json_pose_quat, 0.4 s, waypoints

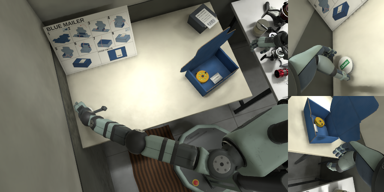R 381 -362 144, -1 0 -100, 77 64 -1, 33, tips 12 17 104, 18 62 105, 3 62 105, -11 63 102. L 607 547 42, 0 0 -100, -98 -22 0, 78, tips 12 6 104, 17 -84 105, 3 -84 105, -11 -85 102. Base. Camera 195 436 1291, 24 -14 -96, -53 -85 -1
{"right": {"position": [0.381, -0.362, 0.144], "rotation": [0.002, -0.424, -0.905, 0.004], "gripper": 0.033, "thumb": [0.012, 0.017, 0.104], "index": [0.018, 0.062, 0.105], "middle": [0.003, 0.062, 0.105], "ring": [-0.011, 0.063, 0.102]}, "left": {"position": [0.607, 0.547, 0.042], "rotation": [0.001, -0.780, 0.626, 0.001], "gripper": 0.078, "thumb": [0.012, 0.006, 0.104], "index": [0.017, -0.084, 0.105], "middle": [0.003, -0.084, 0.105], "ring": [-0.011, -0.085, 0.102]}, "base": [0.000, 0.000, 0.000]}

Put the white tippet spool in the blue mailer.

{"right": {"position": [0.381, -0.361, 0.144], "thumb": [0.013, 0.017, 0.104]}, "left": {"position": [0.604, 0.546, 0.009], "rotation": [0.001, -0.782, 0.623, 0.001], "thumb": [0.013, 0.006, 0.104]}}
